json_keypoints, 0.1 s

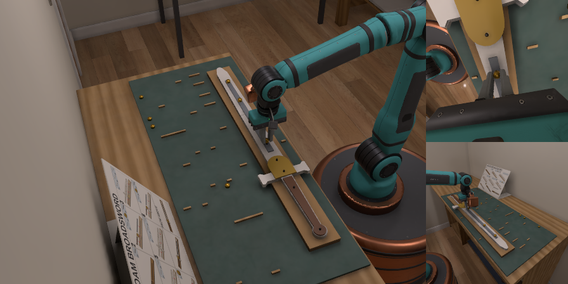R 533 97 73, 0 0 -100, 98 19 0, 15. Base. Camera 812 1183 1167, -7 -71 -70, -99 15 -5
{"arm": {"points": [533.4, 97.1, 192.5, 516.4, 93.6, 72.5, 550.5, 100.3, 72.5]}, "base": [0.0, 0.0, 0.000]}

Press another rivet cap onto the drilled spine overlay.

{"arm": {"points": [533.7, 96.0, 192.4, 523.8, 94.0, 72.4, 543.5, 97.8, 72.5]}, "base": [0.1, 0.0, 0.000]}
